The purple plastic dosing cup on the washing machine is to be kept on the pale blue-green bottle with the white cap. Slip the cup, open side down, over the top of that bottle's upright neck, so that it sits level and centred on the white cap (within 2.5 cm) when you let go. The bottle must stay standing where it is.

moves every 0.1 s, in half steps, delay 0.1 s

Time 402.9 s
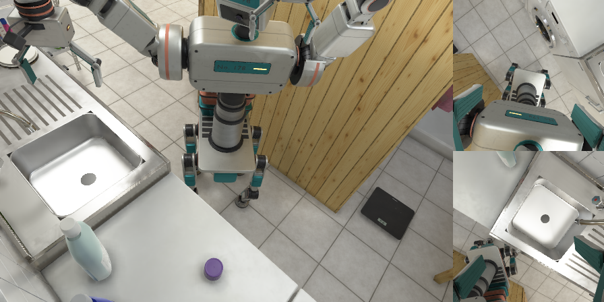C552 R415626394500600500400500495144e407599468 L549608435499600500400499495144e616583468

hold
R501506498 L499506497
R500520496502500501500e512504500 L500518496502500501500e503518483
R500538493503500499500e517512499 L501534491503500499500e505536473
R499554490e522524499 L501552487e509556456
R500568488503500499500e514534500 L501564487503500499500e516574434
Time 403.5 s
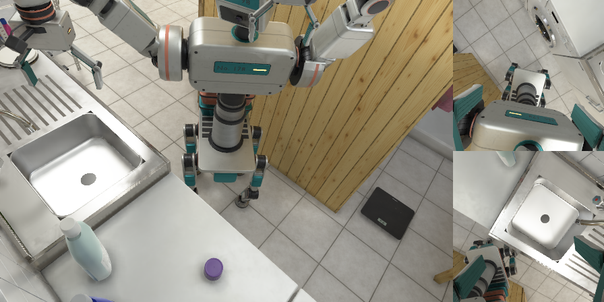C552 R415630393500600501400500495144e408601468 L549612434499600501400499495144e617588464

R501574491e509542501 L499572490503500499500e519588410
R502570494502500501500e507544500 L500568493e515592405
R500564496502500501500e508544498 L501566491504500500500e509592407
R500558496e509544496 L501570477508500503500e506592409
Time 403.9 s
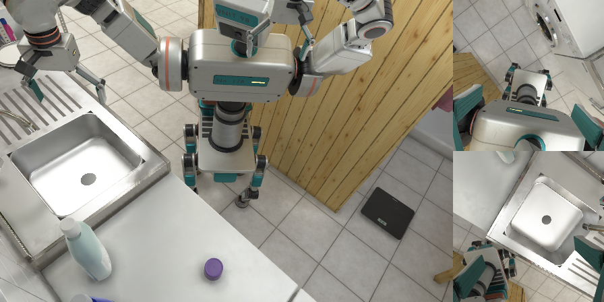C552 R415641391500600502400500495144e409608468 L549623432499600502400499495144e619602450

R499556497e508546498 L501582458513500501500e505596406
R500554500e510546499 L502596437518500502500e503598405
R500556500e512548500 L504610422523500501500e502606400
R499556502e513550501 L503618417526500500500e503612398
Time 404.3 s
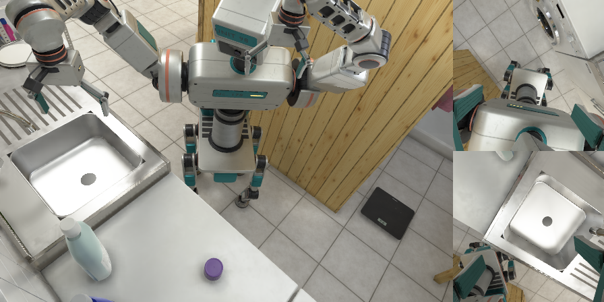C552 R415651391500600502400500495144e410616468 L549637425498600509400499495144e620619434

R501554503e510552504 L503622417528500501500e503616398
R500550507e507554504 L502620421525500502500e503614405
R499546509500500500500e503556507 L504618427525500502500e504614411
R500538512498500499500e506554509 L503604438521500501500e501602423
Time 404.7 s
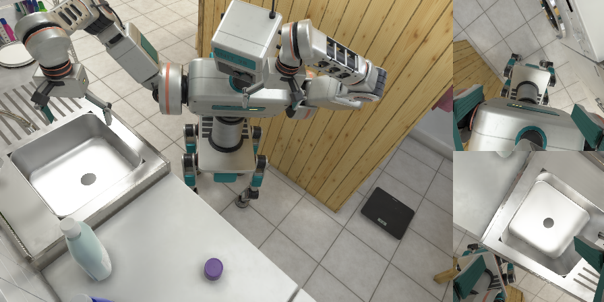C552 R415660391500600502400500495144e411625469 L550657411498597524400499494144e621637418

R500524512e508546510 L503578454516500501500e499580445
R501508513497500501500e510528511 L502544475
R500498512
hold
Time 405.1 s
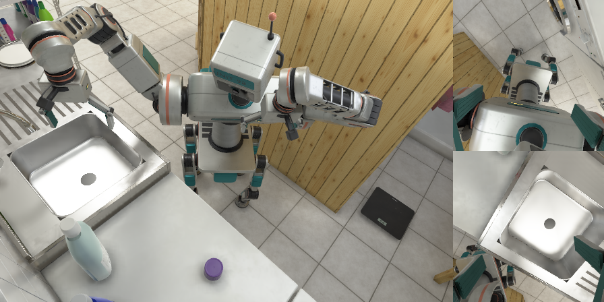C552 R415664393500600501400500495144e412630471 L550669404497595532400499494144e621647411

hold
hold
R500504496501500498500
hold
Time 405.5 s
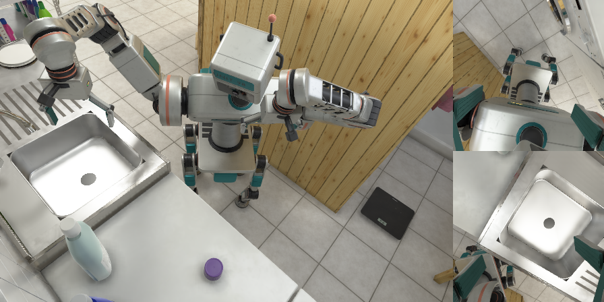C552 R415663394500600500400500495144e412631471 L550669404497595532400499494144e621648411

R508502495498498499500 L499500502
R518514483495494497500e470520488
R539528465492490495494e442542473
R557538451485484490500e424560459
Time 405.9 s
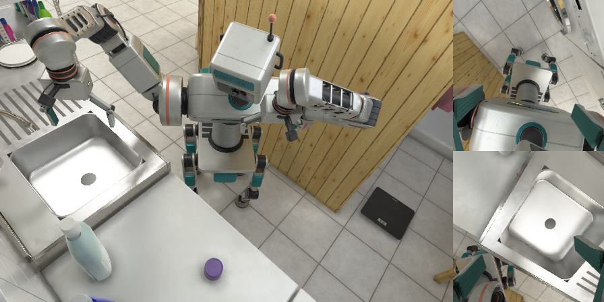C552 R416663393500600499400500494144e411631471 L550669404497595532400499494144e621648411

R574546438480478490492e427562451
R588552428477474488500
R595556421475474487495
R598558420475472484500
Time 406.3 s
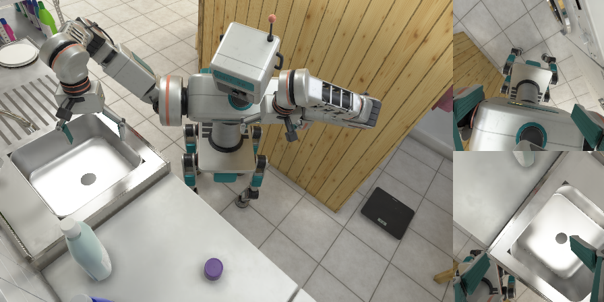C552 R428671382506599489402504481131e399642461 L550669404497595532400499494144e621648411

R599558418473472483495
R601558419473472483500
R601560419473472483495
R601560419473472483500
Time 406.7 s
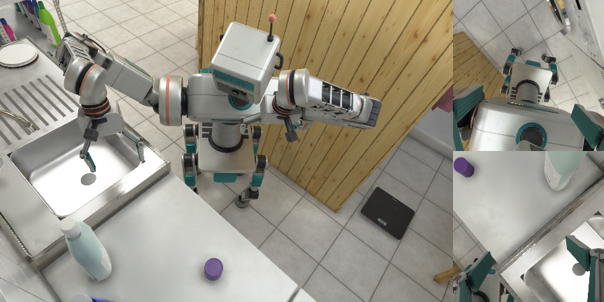C552 R444681369516596477406508466121e395648452 L550669404497595532400499494144e621648411

R601560419471470482496
R602558418471470482500e489540439
R603558419473470483495e495538437
R601558419473472483500e499538433
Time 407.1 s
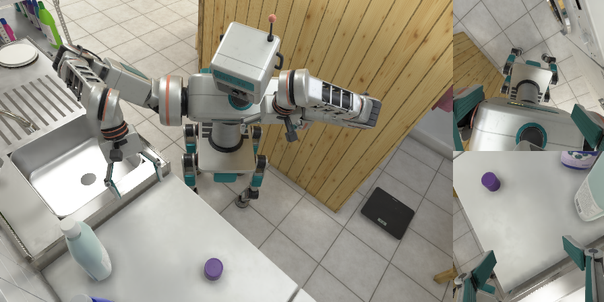C552 R461690356529590467414509450112e394653443 L550669404497595532400499494144e621648411

R601560419473472483495
R601560419473472483500
R601560419473470483495
R601560419473470483500
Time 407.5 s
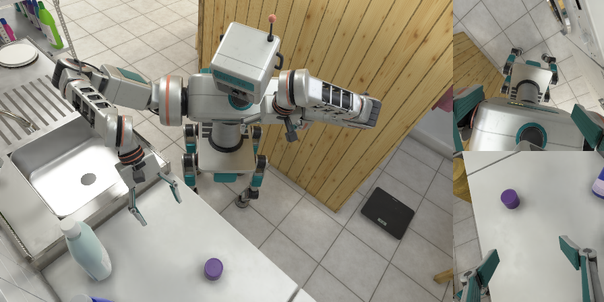C552 R477700343541582461424508436102e396658431 L550669404497595532400499494144e621648411

R598558420472472485496
R595556425474474486500
R585550433475476487500e523548430
R570542445481480488500
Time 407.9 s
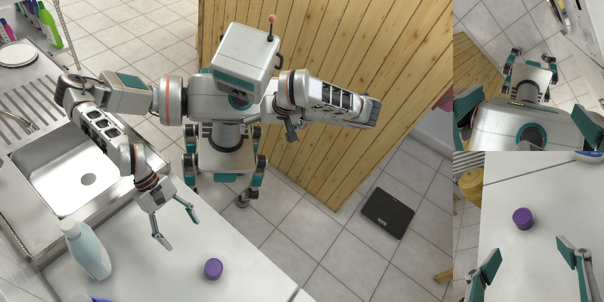C552 R493709331554573458436503424097e401663419 L550669404497595532400499494144e621648411

R549530460486486491500
R527518477492492495500
hold
hold
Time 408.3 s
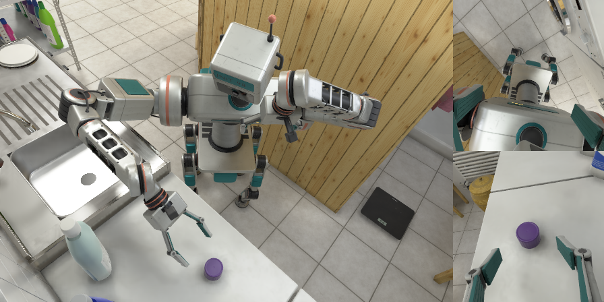C552 R500713325560567457442500419097e403668414 L550669404497595532400499494144e621648411

hold
hold
hold
R510510495500500500496
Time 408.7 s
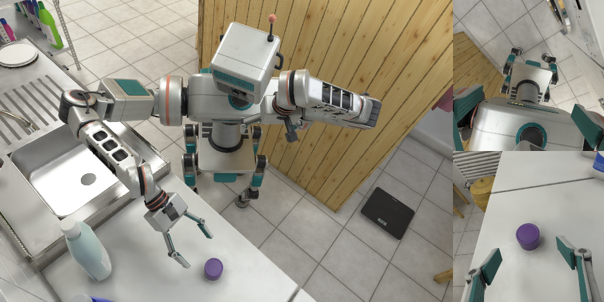C552 R501714324561567457442500419097e403668414 L550669404497595532400499494144e621648411

R521524485500500500491
R538542474
R547554466500500500490
R552558462
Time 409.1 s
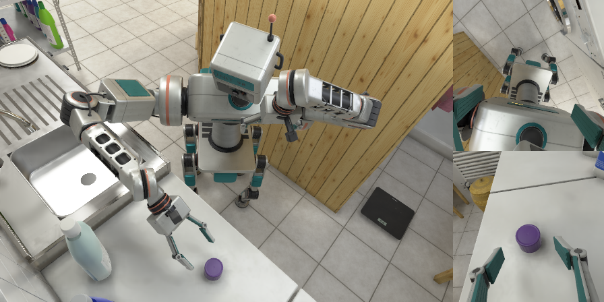C552 R503717323561567457442500419088e405668411 L550669404497595532400499494144e621648411

R552558462
R545550469
R534538476
R520522487
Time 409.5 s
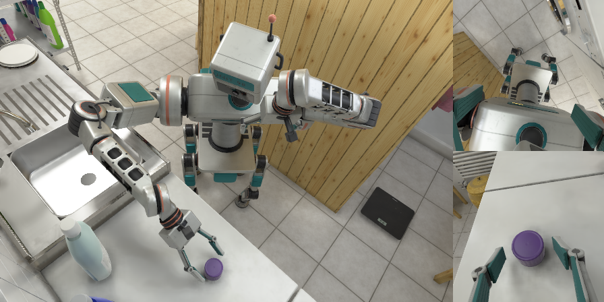C552 R512727316561567457442500418084e414671403 L550669404497595532400499494144e621648411

R510510492498500499497
hold
R500502500500500500460
R500500500500500500460
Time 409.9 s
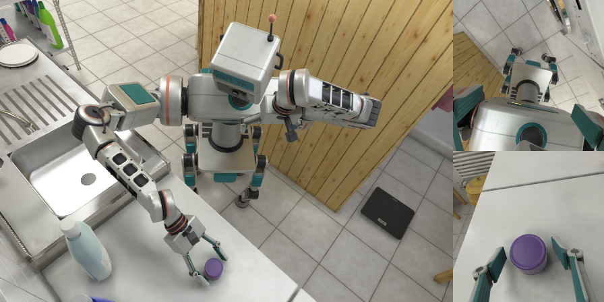C552 R514729315561567457442500418077e415671401 L550669404497595532400499494144e621648411

R500500500500500500460
R500500500500500500490
R500500500500500500490
R500500500500500500490
hold
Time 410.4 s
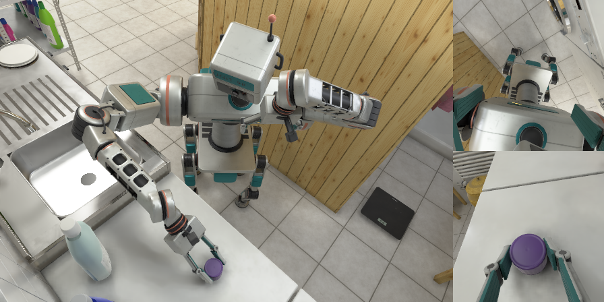C552 R514729315561567457442500419056e415671402 L550669404497595532400499494144e621648411

hold
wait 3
R500482500500502500500
R498462499500506500500e501484510
R493430500500508500500
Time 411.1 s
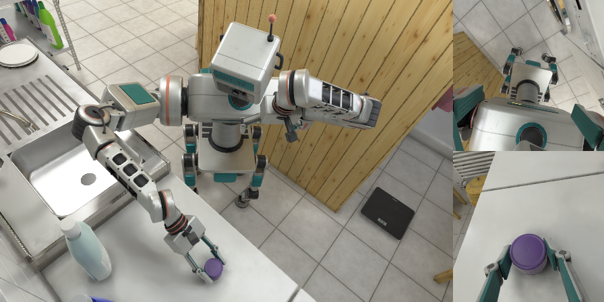C552 R514728315561567457442500419056e415670402 L550669404497595532400499494144e621648411

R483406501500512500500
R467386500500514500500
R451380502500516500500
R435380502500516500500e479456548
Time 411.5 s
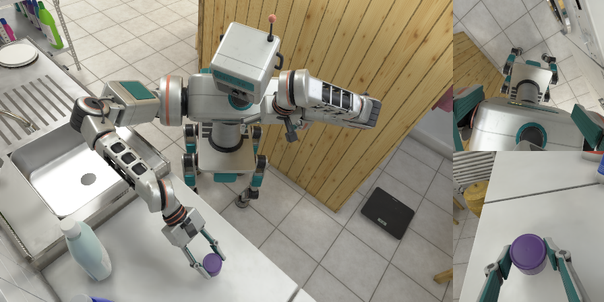C552 R511712315558566453436500423056e414662408 L550669404497595532400499494144e621648411

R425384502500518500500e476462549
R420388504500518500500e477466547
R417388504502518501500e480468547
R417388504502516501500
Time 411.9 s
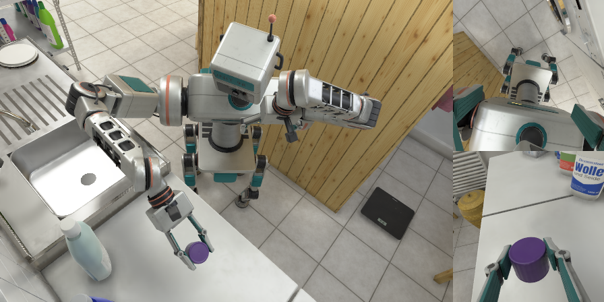C552 R499694315553566447429500429055e410656416 L550669404497595532400499494144e621648411

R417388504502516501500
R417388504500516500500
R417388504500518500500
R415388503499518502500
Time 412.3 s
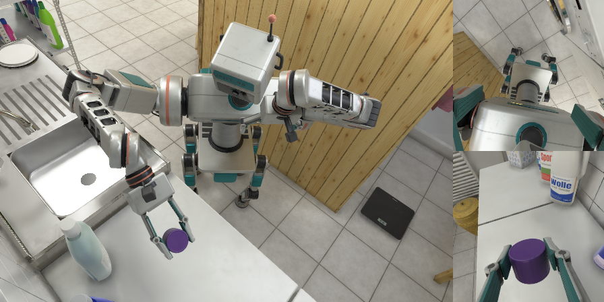C552 R485675316548567443423501436055e409651422 L550669404497595532400499494144e621648411

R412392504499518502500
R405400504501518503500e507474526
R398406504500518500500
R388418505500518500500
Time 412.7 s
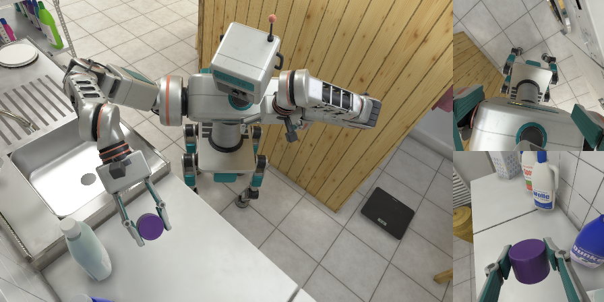C552 R471658316542567438417500444055e410647427 L550669404497595532400499494144e621648411

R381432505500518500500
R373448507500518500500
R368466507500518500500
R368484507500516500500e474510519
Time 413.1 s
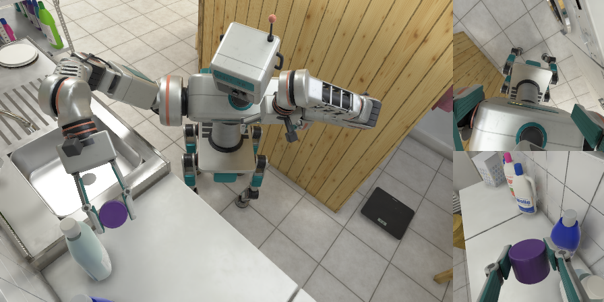C552 R451647317536566434412501452055e408645431 L550669404497595532400499494144e621648411

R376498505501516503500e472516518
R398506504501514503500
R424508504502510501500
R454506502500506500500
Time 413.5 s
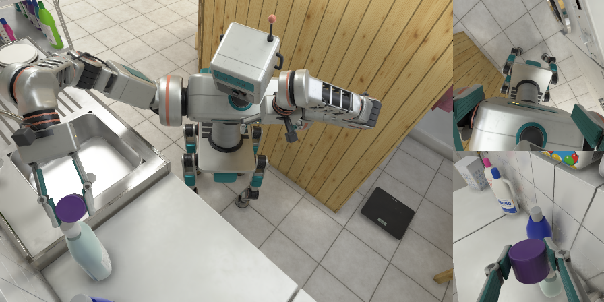C552 R432646318530567432408500460055e404648434 L550669404497595532400499494144e621648411

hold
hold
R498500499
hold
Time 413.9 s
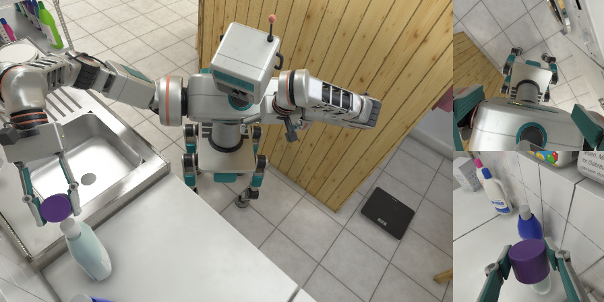C552 R428647318529567431408500461055e403648434 L550669404497595532400499494144e621648411

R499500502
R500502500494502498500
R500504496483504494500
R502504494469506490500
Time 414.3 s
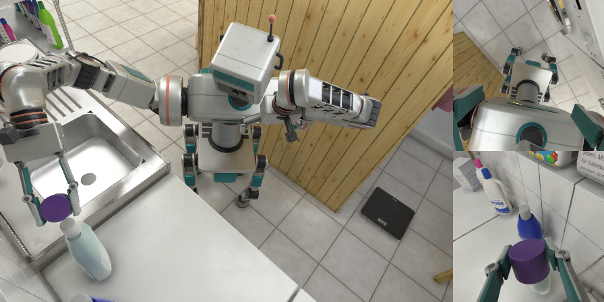C552 R428647318529566430407500462055e401649436 L550669404497595532400499494144e621648411

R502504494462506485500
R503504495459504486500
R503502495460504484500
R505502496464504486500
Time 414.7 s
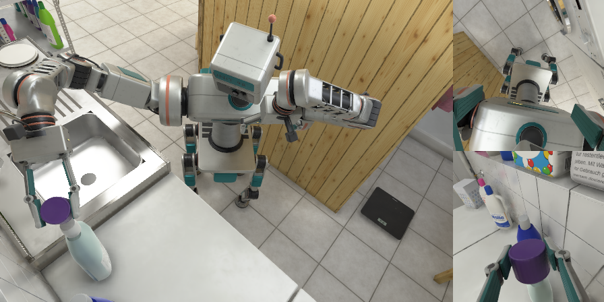C552 R428648317530548418406499466055e390659443 L550669404497595532400499494144e621648411

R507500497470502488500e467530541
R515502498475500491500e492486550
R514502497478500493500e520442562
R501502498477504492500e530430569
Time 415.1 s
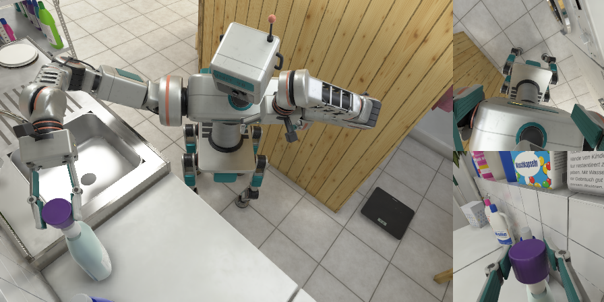C552 R429648316532531410406499467055e387659450 L550669404497595532400499494144e621648411

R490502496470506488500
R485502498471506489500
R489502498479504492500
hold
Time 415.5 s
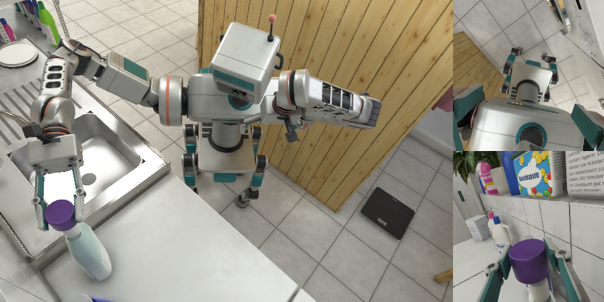C552 R429649316531516406405500469055e390652458 L550669404497595532400499494144e621648411

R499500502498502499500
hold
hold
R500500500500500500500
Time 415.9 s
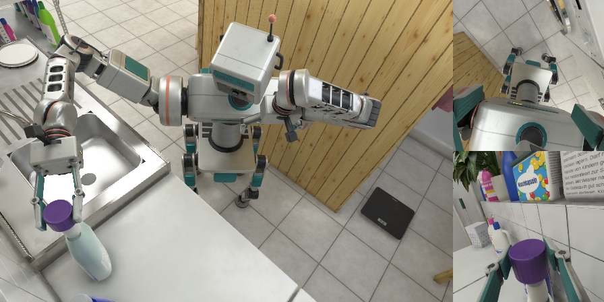C552 R429649316530513405405500470055e391651459 L550669404497595532400499494144e621648411

R500502500
R500510500
R501520498
R501532498e505494503
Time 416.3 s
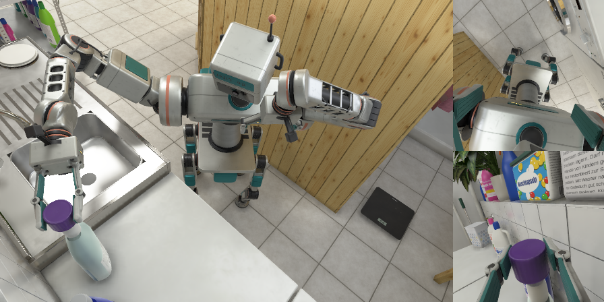C552 R429649316530513405405500470055e391651459 L550669404497595532400499494144e621648411

R501540498e505492503
R500544500e504494505
R500544500e501498503
R500544500e499502502
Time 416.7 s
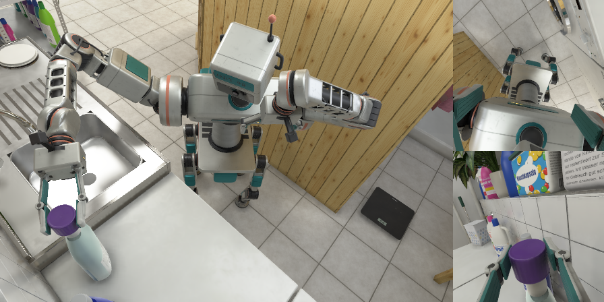C552 R429656316530513405405500470055e391650460 L550669404497595532400499494144e621648411

R500544500e498504499
R500536500
R500526500
R500516500
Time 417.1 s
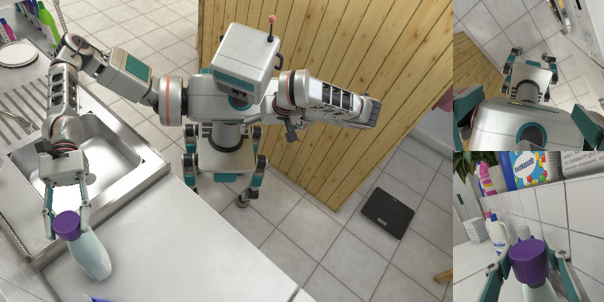C552 R429662316530513405405500470055e391651460 L550669404497595532400499494144e621648411

hold
hold
hold
hold
R500502500500500500540
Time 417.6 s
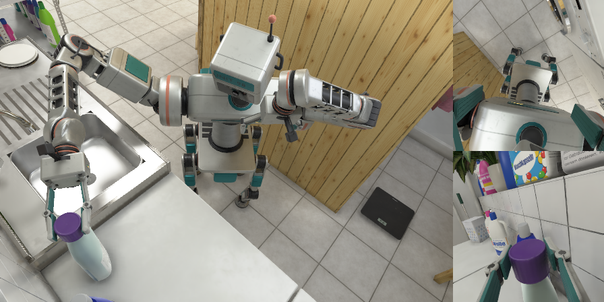C552 R429664316530513405405500470055e391651460 L550669404497595532400499494144e621648411

hold
hold
hold
hold
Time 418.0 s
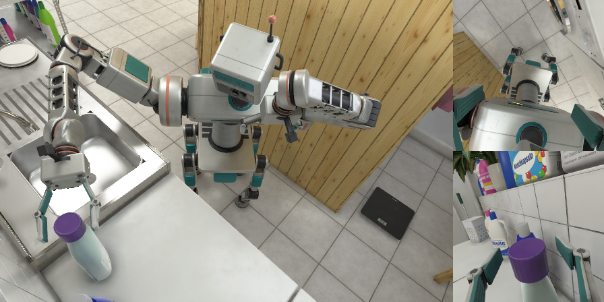C552 R429664316530513405405500470095e391651460 L550669404497595532400499494144e621648411

hold
R499500502
R495494516
R490488534
R480476561
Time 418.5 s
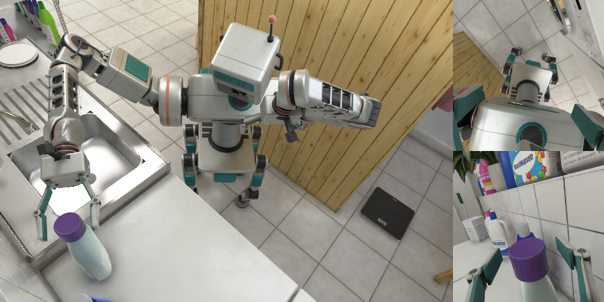C552 R428663318530513405405500470095e390651462 L550669404497595532400499494144e621648411

R474468583e495500587
R469462598e496504604
R468460603e498508608
R473466592e498512593
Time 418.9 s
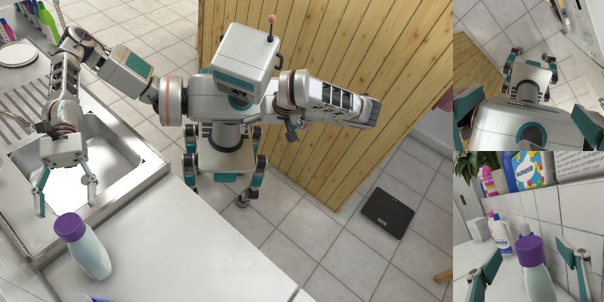C552 R424657332530512405405500470095e389652477 L550669404497595532400499494144e621648411

R478474572e501512574
R487486544
R493494522
hold
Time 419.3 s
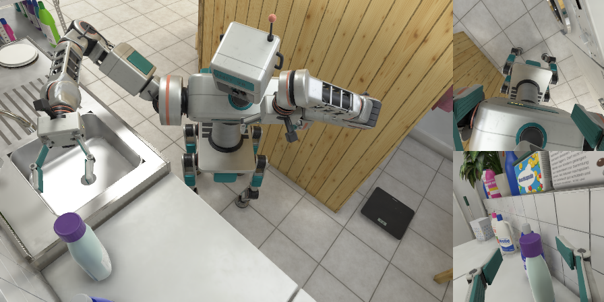C552 R421654341530513405405500470095e389654486 L550669404497595532400499494144e621648411

hold
hold
hold
R498500499
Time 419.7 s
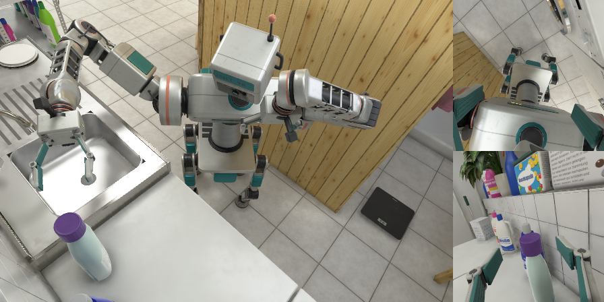C552 R421654342530513405405500470095e389654487 L550669404497595532400499494144e621648411

hold
hold
R500500500
hold
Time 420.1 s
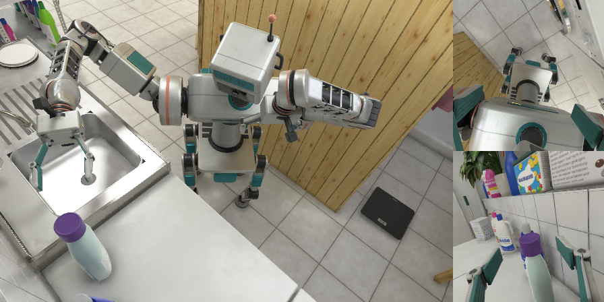C552 R420654342530513405405500470095e389654487 L550669404497595532400499494144e621648411

hold
hold
hold
hold
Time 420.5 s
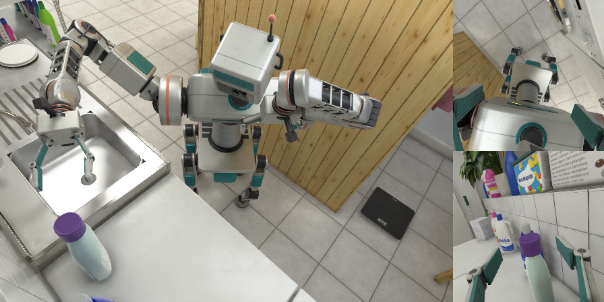C552 R421654342530513405405500470095e389654487 L550669404497595532400499494144e621648411

done
